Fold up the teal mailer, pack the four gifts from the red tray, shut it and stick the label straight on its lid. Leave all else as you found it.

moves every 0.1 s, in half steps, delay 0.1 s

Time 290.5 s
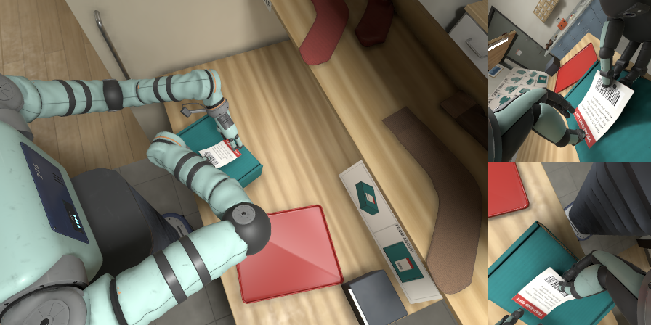C567 R471699338564556553450582473000t514533604i519541605m504543604e498629273 L489698352506600501434503575032t513483604i518439605m504438605e403674377

hold
hold
L495508497
L493520495
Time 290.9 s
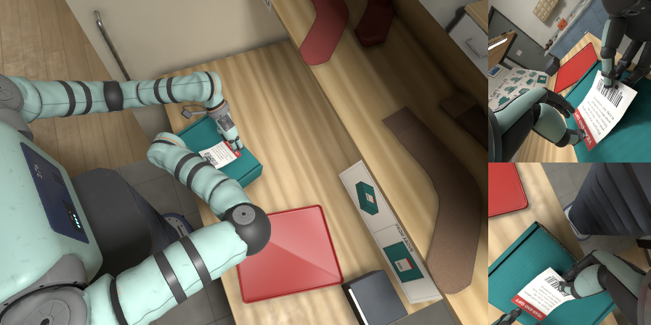C567 R471699338563556553450582472000t514533604i519541605m504543604e498629273 L489699352506600501434503575032t513483604i518439605m504438605e403674376

L495520495
L495514497
L497512497
L497510497
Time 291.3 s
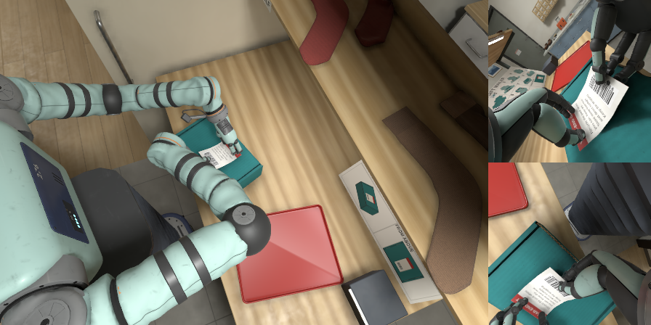C567 R471699338563556553450582472000t514533604i519541605m504543604e498629273 L488703351506600501434503575032t513483604i518439605m504438605e402676375

L498508498
Rt502509497i498493497 Lt501500501
R500494498t501503499i499498499m500499499 L500508498500500500500
R500492498t500499500i500501500m500501500 Lt501498501i500501500m500501500
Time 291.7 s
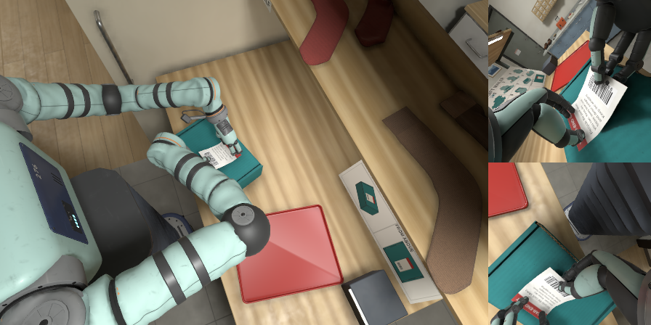C567 R471699338564556553450582473000t514533605i519541605m504543604e498629273 L488703351506600502434502575032t512483604i518439605m504438605e402676375

R498490498t500499500i500502500m500501500 Lt501494500i500504500m500502500
R498490498t500498500i501502500m500502500 Lt501491499i500506499m500503499
R497490497t500497500i501502500m500502500 Lt501493499i500504500
R499492496t500494500i501507500m500506500 L500508498t500495499i500501500m500501500
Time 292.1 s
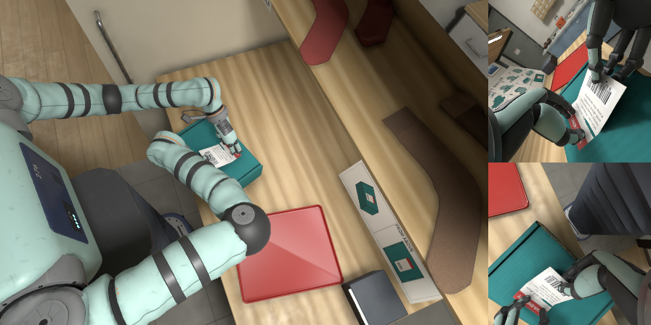C567 R471698338563556553450582472001t513531605i520544605m504546605e498628273 L488703351505600502434502575028t513482604i518443605m504441605e402676375

R499492496t500489500i501516500m500512500 Lt500497500i500498501m500499501
R497490495t500490500i498520499m500515500 Lt500498500
R489486488t499492500i497517497m500514499 Lt500499500i500497500
R482484482i496507499m500510499 Lt499500500m500499500
